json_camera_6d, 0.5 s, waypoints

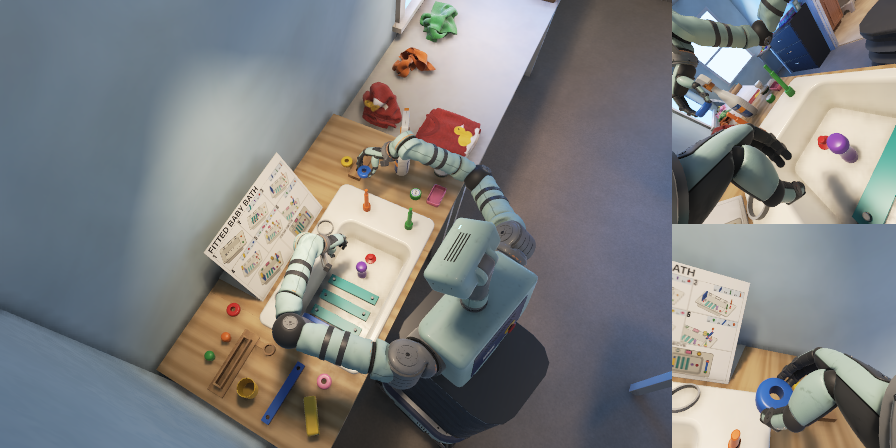R 99 -186 1583, -30 68 67, -62 -67 41, 37, tips 13 14 104, 18 64 106, 4 63 105. L 6 91 1566, 8 47 88, -69 66 -29, 30, tips 12 -18 104, 18 -60 105, 3 -60 105. Base. Camera 1597, -8 -47 -88
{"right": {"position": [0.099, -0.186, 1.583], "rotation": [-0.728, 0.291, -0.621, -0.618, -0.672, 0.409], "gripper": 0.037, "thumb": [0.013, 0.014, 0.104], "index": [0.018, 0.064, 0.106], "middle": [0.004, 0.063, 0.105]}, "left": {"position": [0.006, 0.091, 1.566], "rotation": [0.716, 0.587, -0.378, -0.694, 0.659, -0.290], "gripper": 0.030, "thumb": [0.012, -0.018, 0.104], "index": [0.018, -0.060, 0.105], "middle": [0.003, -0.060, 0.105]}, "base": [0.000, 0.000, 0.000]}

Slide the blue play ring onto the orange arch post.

{"right": {"position": [0.087, -0.147, 1.596], "rotation": [-0.653, 0.359, -0.666, -0.710, -0.596, 0.375], "gripper": 0.022, "thumb": [0.014, 0.028, 0.102], "index": [0.018, 0.055, 0.104], "middle": [0.004, 0.058, 0.104]}, "left": {"position": [0.006, 0.091, 1.566], "rotation": [0.716, 0.587, -0.378, -0.694, 0.659, -0.290], "gripper": 0.030, "thumb": [0.012, -0.018, 0.104], "index": [0.018, -0.060, 0.105], "middle": [0.003, -0.060, 0.105]}, "base": [0.000, 0.000, 0.000]}
